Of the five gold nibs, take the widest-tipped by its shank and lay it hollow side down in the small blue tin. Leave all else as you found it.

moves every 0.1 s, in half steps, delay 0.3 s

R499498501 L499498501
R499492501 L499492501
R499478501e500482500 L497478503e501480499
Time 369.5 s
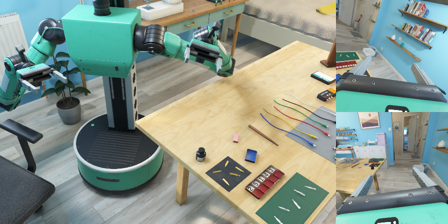C538 R398642468579507439440488421110e307706539 L534620475491507401404472507110e577679586

R497462503e500464503 L499462504e499464501
R499454504e500456503 L499452504e500454500
R499456504e500458500 L499454501e501454499
R499462501e500462503 L499460501e499460501
R499474501e499474504 L499474501e497474503
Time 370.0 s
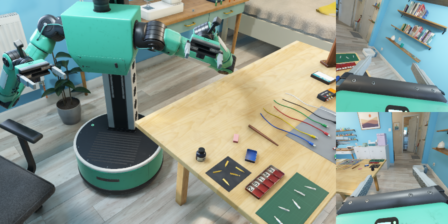C538 R398636468579507439440488421110e307702538 L534614475491507401404472507110e577674586

hold
hold
hold
hold
L501508496503496500460
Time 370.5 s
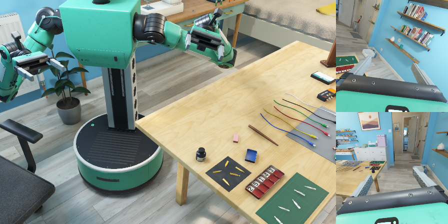C538 R398629468579508439440488421110e307694539 L534608475491507401404472507110e577666586

L506524484507488501460
L513542471513480504464
L520556461517474505500
L522564455519472506500
L522564455520470505500
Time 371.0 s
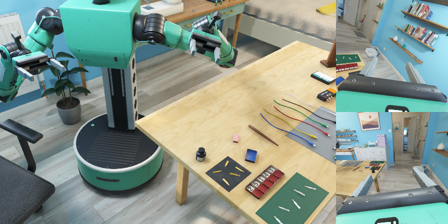C538 R398629468579508439440488421110e307694539 L535612472497511401404471500070e578665585

L521564457521470506500
L521564457521470506500
L521566457520470505500
L520564458520470505500
L521564460520470505500
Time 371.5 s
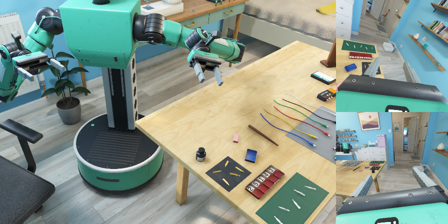C538 R398629468579508439440488421110e307694539 L541630459522530407410468469064e583654576

L521564460521470506500
L520564458521472506500
L518562460520472505500
L517564461520470505500e475408409
L517564461521470506500e467422406
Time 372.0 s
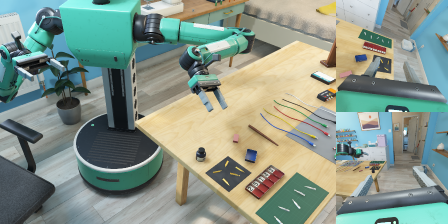C538 R398629468579508439440488421110e307694539 L548649446544548424425473439064e586632558

L515564460521470506500e458432404
L517562461521472506500e447434402
L517562461521472506500e440440403
L516560463521472506500e430448402
L513556466520472505500e424454408
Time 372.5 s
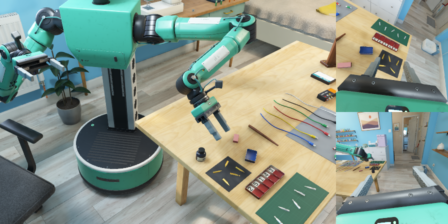C538 R398629468579508439440488421110e307694539 L553668434559564450447484417064e578609534

L513548468516476504500e425468417
L509534478510482504500e444484440
L504520487507490504500e465496462
Le482498481
hold
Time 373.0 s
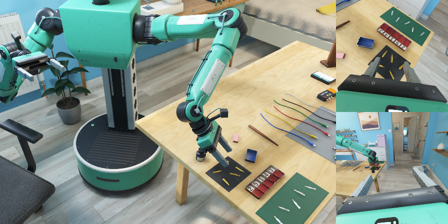C538 R398629468579508439440488421110e307694539 L558684424565573478470498405064e560596509

hold
hold
L499498501
hold
L499496504
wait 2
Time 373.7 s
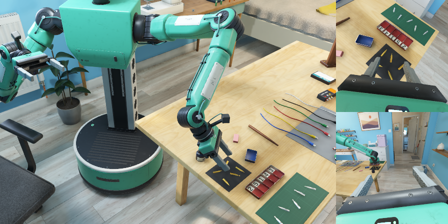C538 R398629468579508439440488421110e307694539 L558686423564574482473500404064e555595504

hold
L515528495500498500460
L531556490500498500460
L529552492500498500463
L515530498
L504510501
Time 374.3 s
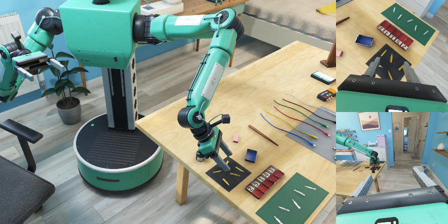C538 R398629468579507439440488421110e307694539 L559688423564574482473500404054e555596504

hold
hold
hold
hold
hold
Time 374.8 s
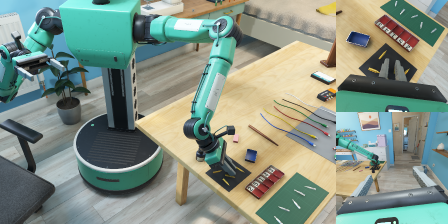C538 R398629468579508439440488421110e307694539 L564696421565574483474500403017e554600501

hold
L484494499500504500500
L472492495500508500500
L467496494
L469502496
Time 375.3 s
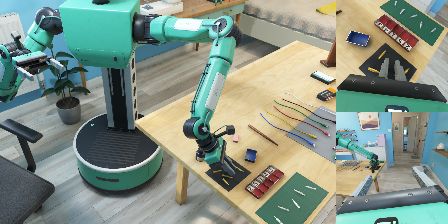C538 R398629468579508439440488421110e307694539 L563696421565574483474500403017e554600501

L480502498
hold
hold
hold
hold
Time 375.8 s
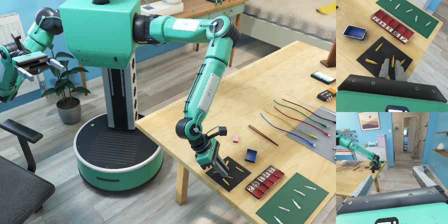C538 R398629468579508439440488421110e307694539 L556696419564574480471500404017e551599499

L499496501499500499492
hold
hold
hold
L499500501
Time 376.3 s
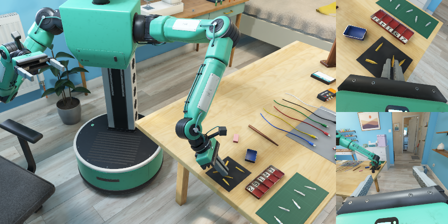C538 R398629468579508439440488421110e307694539 L556696419564574480471500404008e551599499

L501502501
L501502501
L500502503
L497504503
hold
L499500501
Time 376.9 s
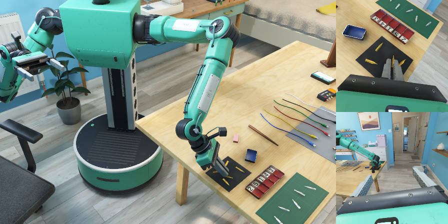C538 R398629468579508439440488421110e307694539 L557697419564574480471500404008e551600499

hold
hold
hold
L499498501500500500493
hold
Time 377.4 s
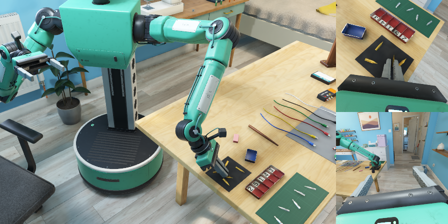C538 R398629468579508439440488421110e307694539 L557698419564574480471500404008e551600498

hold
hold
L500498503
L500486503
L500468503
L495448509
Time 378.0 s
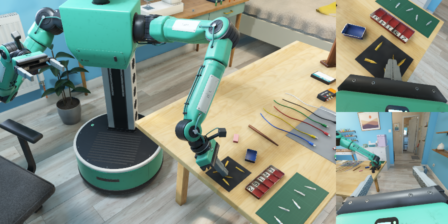C538 R398629468579507439440488421110e307694539 L556698419564574480471500404000e551600498

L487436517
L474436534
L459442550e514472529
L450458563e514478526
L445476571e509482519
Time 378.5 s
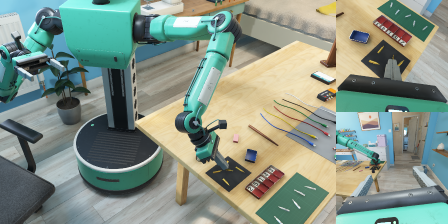C538 R398629468579508439440488421110e307694539 L555688421564574480471500404000e553595502

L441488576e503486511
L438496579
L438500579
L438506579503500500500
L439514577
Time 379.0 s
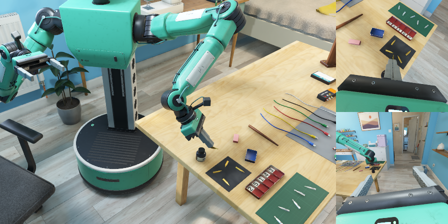C538 R398629468579507439440488421110e307694539 L542679438564574480470499405000e557588510

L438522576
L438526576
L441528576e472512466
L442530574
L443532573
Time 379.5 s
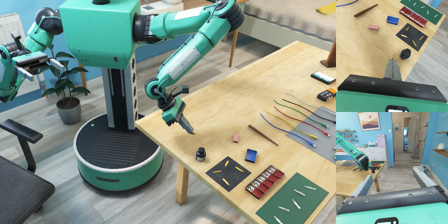C538 R398629468579508439440488421110e307694539 L525682459564574480470500405000e554586508

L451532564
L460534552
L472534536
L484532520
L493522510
